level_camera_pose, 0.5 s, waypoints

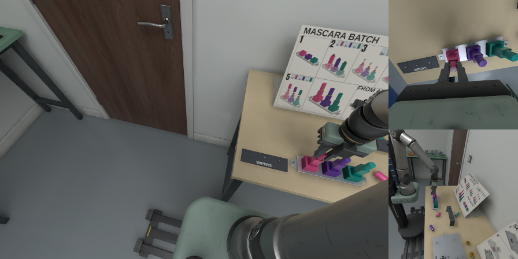R 389 512 231, 0 100 0, 93 0 -37, 18. Base. Camera 1458, 0 85 53, 100 0 0
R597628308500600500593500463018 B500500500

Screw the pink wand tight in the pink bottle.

R597628308500600500593500463033 B500501500
